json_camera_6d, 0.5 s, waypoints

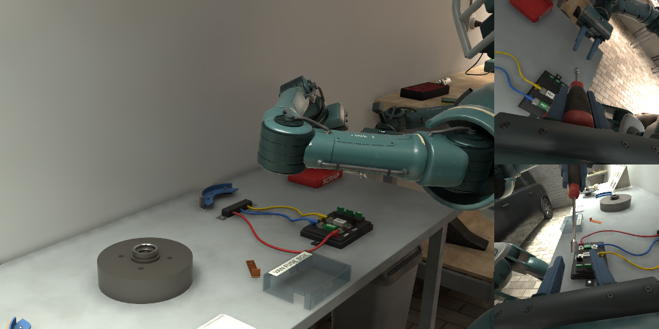R 310 -9 1644, -47 54 -70, -87 -17 45, 42. L 209 -46 1488, 50 48 72, 86 -23 -45, 29. Base. Camera 652, 2 -95 -31
{"right": {"position": [0.310, -0.009, 1.644], "rotation": [-0.125, -0.828, -0.547, -0.875, -0.168, 0.454], "gripper": 0.042}, "left": {"position": [0.209, -0.046, 1.488], "rotation": [0.049, -0.846, 0.531, 0.863, -0.232, -0.449], "gripper": 0.029}, "base": [0.000, 0.000, 0.000]}

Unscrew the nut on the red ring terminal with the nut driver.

{"right": {"position": [0.296, 0.008, 1.622], "rotation": [-0.126, -0.827, -0.548, -0.875, -0.168, 0.454], "gripper": 0.042}, "left": {"position": [0.198, -0.046, 1.483], "rotation": [0.852, -0.523, 0.020, 0.306, 0.468, -0.829], "gripper": 0.000}, "base": [0.000, 0.000, 0.000]}
